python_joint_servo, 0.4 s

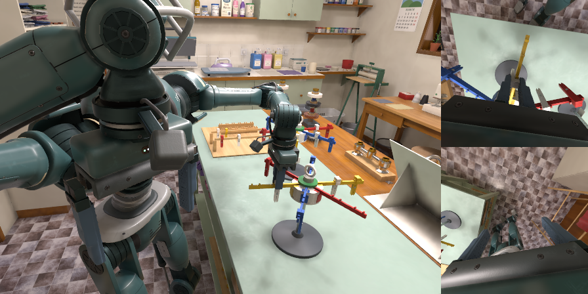R joints 148 70 -111 110 -60 115 -117, 329 -345 1290, 0 0 -100, -35 -94 0, 110. L joints 86 44 -83 116 -91 95 -78, 400 150 1072, 0 0 -100, -50 86 -1, 16. Torso joints 490. Base. Camera 503 -538 1511, -35 83 -44, 92 40 3
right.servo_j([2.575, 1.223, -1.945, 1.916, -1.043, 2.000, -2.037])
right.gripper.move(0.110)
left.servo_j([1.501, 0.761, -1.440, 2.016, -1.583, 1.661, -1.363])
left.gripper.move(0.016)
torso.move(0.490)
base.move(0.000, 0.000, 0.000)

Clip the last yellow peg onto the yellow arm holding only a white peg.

right.servo_j([2.575, 1.221, -1.945, 1.913, -1.042, 2.000, -2.038])
left.servo_j([1.501, 0.763, -1.440, 2.018, -1.583, 1.661, -1.364])
left.gripper.move(0.027)
